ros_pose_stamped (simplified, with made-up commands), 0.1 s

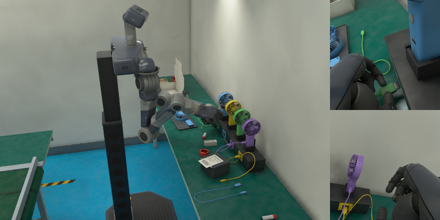R 398 -340 305, 44 16 -88, 86 -34 37, 16, tips 18 25 106, 17 68 107, 7 43 74, -10 40 66, -22 39 60. L 548 89 33, 35 4 -94, 8 -100 -2, 5, tips 21 -32 107, 18 -60 108, 6 -45 63, -10 -43 56, -22 -42 51. Base. Camera -93 -1681 1051, 16 89 -43, 98 -19 -4
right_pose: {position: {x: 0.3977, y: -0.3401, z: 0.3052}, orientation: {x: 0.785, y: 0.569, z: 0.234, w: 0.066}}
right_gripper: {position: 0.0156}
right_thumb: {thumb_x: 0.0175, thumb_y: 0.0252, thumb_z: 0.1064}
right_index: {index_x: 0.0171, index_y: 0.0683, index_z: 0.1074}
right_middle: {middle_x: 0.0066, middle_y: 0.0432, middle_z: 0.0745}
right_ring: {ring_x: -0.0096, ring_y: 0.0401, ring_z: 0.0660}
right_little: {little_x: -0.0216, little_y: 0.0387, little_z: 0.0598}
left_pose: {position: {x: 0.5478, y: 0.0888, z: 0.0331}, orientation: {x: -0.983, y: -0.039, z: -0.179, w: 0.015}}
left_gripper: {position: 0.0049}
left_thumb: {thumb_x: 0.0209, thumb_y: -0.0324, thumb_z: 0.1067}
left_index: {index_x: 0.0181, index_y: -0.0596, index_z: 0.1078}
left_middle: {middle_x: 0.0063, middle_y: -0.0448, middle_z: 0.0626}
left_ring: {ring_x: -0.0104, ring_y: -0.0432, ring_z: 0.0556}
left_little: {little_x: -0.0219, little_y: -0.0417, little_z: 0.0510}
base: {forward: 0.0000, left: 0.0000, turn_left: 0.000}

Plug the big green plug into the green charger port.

right_pose: {position: {x: 0.3979, y: -0.3400, z: 0.3052}, orientation: {x: 0.785, y: 0.569, z: 0.234, w: 0.066}}
right_gripper: {position: 0.0159}
right_thumb: {thumb_x: 0.0174, thumb_y: 0.0247, thumb_z: 0.1062}
right_index: {index_x: 0.0167, index_y: 0.0681, index_z: 0.1072}
right_middle: {middle_x: 0.0067, middle_y: 0.0432, middle_z: 0.0746}
right_ring: {ring_x: -0.0097, ring_y: 0.0406, ring_z: 0.0655}
right_little: {little_x: -0.0212, little_y: 0.0388, little_z: 0.0591}
left_pose: {position: {x: 0.5491, y: 0.0887, z: 0.0335}, orientation: {x: -0.983, y: -0.039, z: -0.178, w: 0.015}}
left_gripper: {position: 0.0000}
left_thumb: {thumb_x: 0.0208, thumb_y: -0.0453, thumb_z: 0.0997}
left_index: {index_x: 0.0201, index_y: -0.0491, index_z: 0.1023}
left_middle: {middle_x: 0.0064, middle_y: -0.0446, middle_z: 0.0627}
left_ring: {ring_x: -0.0107, ring_y: -0.0429, ring_z: 0.0555}
left_little: {little_x: -0.0214, little_y: -0.0417, little_z: 0.0511}
base: {forward: 0.0000, left: 0.0001, turn_left: 0.000}
